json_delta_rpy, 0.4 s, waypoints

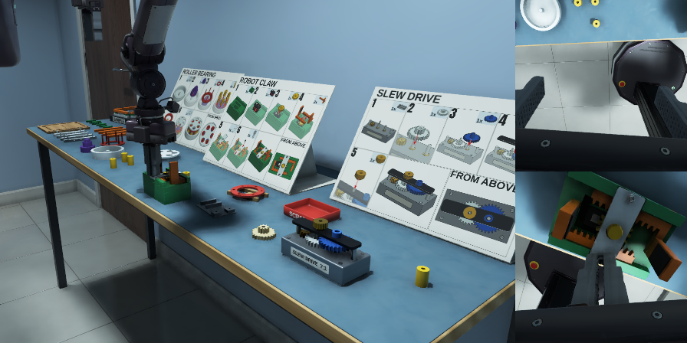R 394 65 72, 0 0 -100, 58 -81 0, 5. L 348 376 383, 0 0 -100, 0 -100 0, 110. Base. Camera 82 -943 375, 49 82 -29, 86 -51 0

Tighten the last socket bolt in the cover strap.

{"right": {"position": {"x": -0.1, "y": -0.6, "z": -3.8}, "rotation": {"roll": 0.0, "pitch": -0.1, "yaw": -51.6}, "grip": 0.00}, "left": {"position": {"x": 0.5, "y": 0.2, "z": -0.2}}}
